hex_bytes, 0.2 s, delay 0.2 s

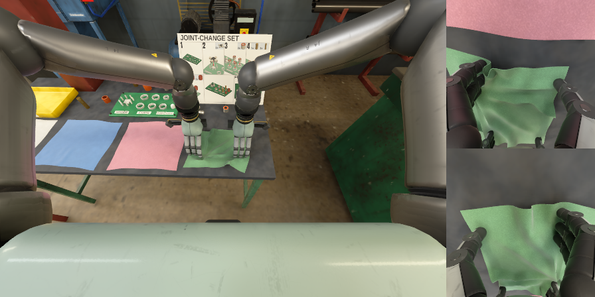R 74 529 367, 0 100 -1, -3 -1 -100, 108, tips 0 -64 144, 23 61 146, 0 62 147, -23 61 147. L -114 529 374, 0 100 -1, 3 1 100, 103, tips 0 62 145, 23 -58 146, 0 -59 147, -23 -71 142. Base. Head 0 57. Camera 534, 0 84 54, 100 0 0

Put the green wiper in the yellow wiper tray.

80080080080080080052E8008008008008008008008008008008008008008008008008008005CF80080080080080080080080080080080E807800800800800800
